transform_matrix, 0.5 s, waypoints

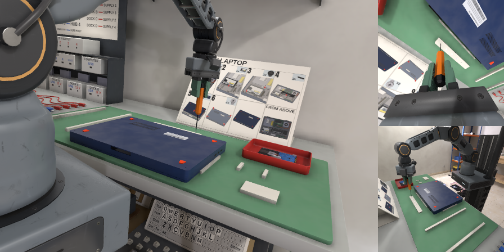R 640 132 148, 0 0 -100, -90 44 0, 18. Base. Camera -9 -317 257, 78 57 -27, 61 -78 12
matrix: -0.444 -0.896 0.002 0.640 -0.896 0.444 0.005 0.132 -0.005 0.000 -1.000 0.148; gripper: 0.018
base: 0.000 0.000 0.000

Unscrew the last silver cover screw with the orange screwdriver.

matrix: -0.452 -0.892 0.003 0.640 -0.892 0.452 0.005 0.132 -0.005 0.000 -1.000 0.141; gripper: 0.008
